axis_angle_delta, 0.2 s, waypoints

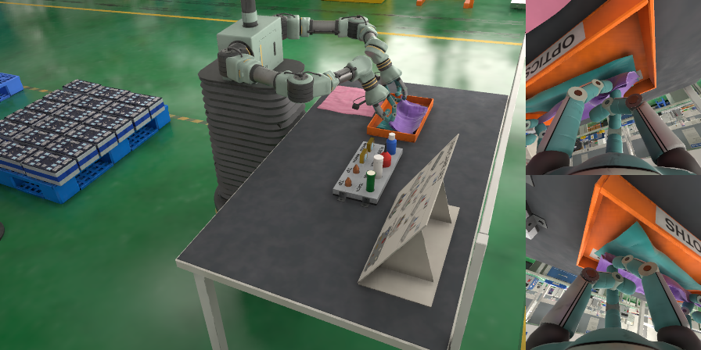R 665 -73 53, 52 0 -86, 0 100 0, 11, tips 0 24 112, 7 3 146, -8 3 146. L 665 120 54, 52 -1 -86, 0 100 -1, 12, tips 0 -25 109, 9 -5 147, -7 0 145. Base. Camera 1060 -1712 990, -43 69 -58, 88 47 -9

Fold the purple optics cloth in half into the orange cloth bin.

right position: -1.0 0.0 -0.2; rotation: -0.09 1.00 0.03 0.9; gripper: 0.7; thumb: 0.0 0.0 0.1; index: -0.3 -0.1 -0.1; middle: 0.3 0.1 -0.1
left position: -1.1 0.1 -0.3; rotation: 0.25 0.97 0.00 0.8; gripper: 0.0; thumb: 0.0 0.0 -0.3; index: -0.7 0.4 -0.4; middle: 0.3 -0.2 -0.1
